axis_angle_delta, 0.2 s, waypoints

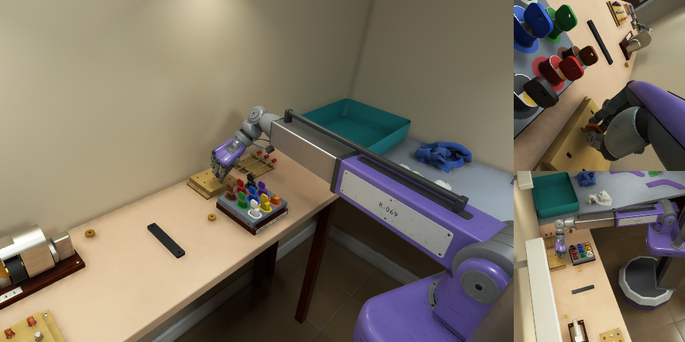R 758 269 57, 31 15 -94, -44 90 0, 3, tips 15 39 122, 24 58 122, 6 56 123, -9 31 78, -18 32 71. Base. Camera -134 577 684, 76 -37 -54, -39 -92 8

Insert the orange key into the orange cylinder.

position: 0.0 0.0 0.0; gripper: 0.1; thumb: 0.0 0.1 0.0; index: 0.0 -0.2 0.0; middle: 0.0 -0.1 -0.1; ring: 0.0 0.0 0.0; little: 0.1 0.0 0.0
base: 0.0 0.0 0.0
